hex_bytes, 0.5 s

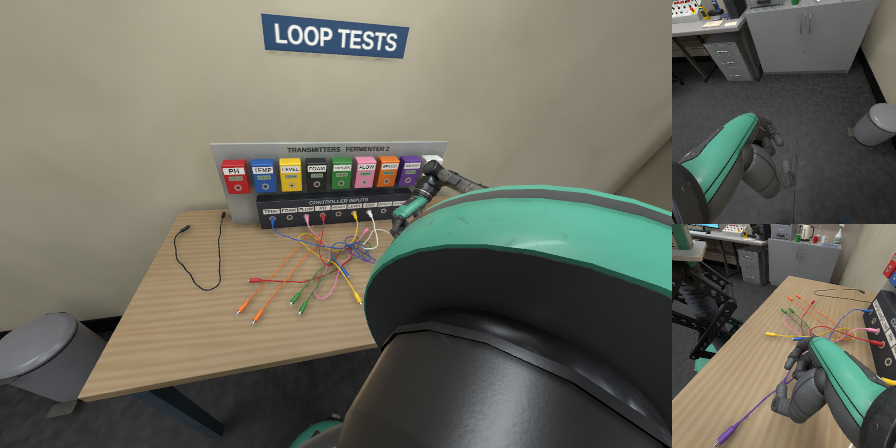R 242 450 474, 14 85 -50, -97 3 -22, 12, tips 17 28 106, 18 66 107, 6 44 75, -10 40 66, -21 39 60. L -565 383 -174, -13 89 44, 79 -18 59, 9, tips 17 -30 107, 18 -65 107, 7 -43 74, -10 -40 66, -21 -39 59. Base. Head -52 37. Camera 557, 4 64 77, 100 -6 0

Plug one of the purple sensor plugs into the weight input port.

8686CF915A2D7F1422E06800800800800800800800800800800800800800800800800800800800800800E63800800800800800800800800800800800800800800800800800800800800
